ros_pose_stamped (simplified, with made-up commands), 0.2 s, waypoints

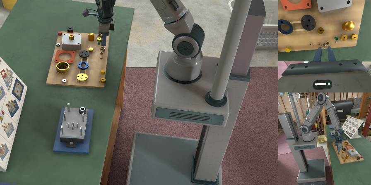R 430 -217 65, 1 1 -100, 9 -100 -1, 20. Base. Camera 195 1416 1286, 2 -73 -68, -99 -10 8
pose: {position: {x: 0.4302, y: -0.2168, z: 0.0647}, orientation: {x: -0.999, y: -0.044, z: -0.003, w: 0.003}}
gripper: {position: 0.0199}
base: {forward: 0.0000, left: 0.0000, turn_left: 0.000}

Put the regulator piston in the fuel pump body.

pose: {position: {x: 0.4298, y: -0.2167, z: 0.0493}, orientation: {x: -0.999, y: -0.044, z: -0.004, w: 0.003}}
gripper: {position: 0.0205}
base: {forward: 0.0000, left: 0.0000, turn_left: -0.001}
